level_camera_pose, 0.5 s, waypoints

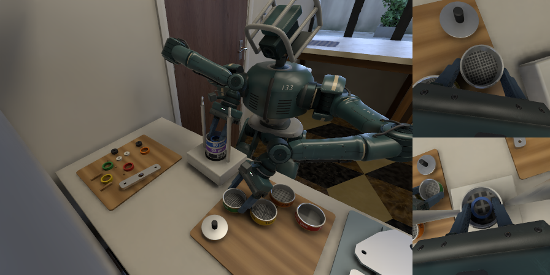R 19 431 593, -39 84 -38, -69 0 72, 43. L 76 539 397, -56 81 -16, -28 1 96, 76. Base. Camera 573, -3 59 81, 100 4 0
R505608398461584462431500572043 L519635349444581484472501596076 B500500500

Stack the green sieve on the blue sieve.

R507600402461586466436500577043 L522618354446581478463500593069 B499500500
